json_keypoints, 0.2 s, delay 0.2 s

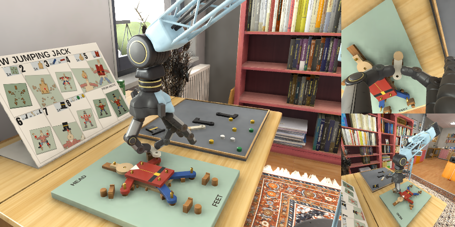R 795 -97 56, 0 -1 -100, -96 -27 1, 12, tips 0 -20 157, 30 117 163, 0 16 160, -30 117 163. Base. Camera 931 579 421, -25 -90 -35, -96 28 -1
{"arm": {"points": [795.1, -96.1, 175.9, 810.2, -92.6, 55.8, 779.1, -101.5, 56.0], "thumb": [0.0, -19.7, 157.5], "index": [30.3, 117.1, 163.4], "middle": [0.0, 16.0, 160.1], "ring": [-30.3, 117.1, 162.7]}, "base": [0.0, 0.0, 0.000]}

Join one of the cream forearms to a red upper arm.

{"arm": {"points": [795.1, -95.8, 165.1, 809.2, -92.7, 45.0, 780.2, -100.9, 45.2], "thumb": [0.0, -18.9, 157.0], "index": [30.3, 117.0, 163.5], "middle": [0.0, 14.6, 159.6], "ring": [-30.3, 117.2, 162.7]}}
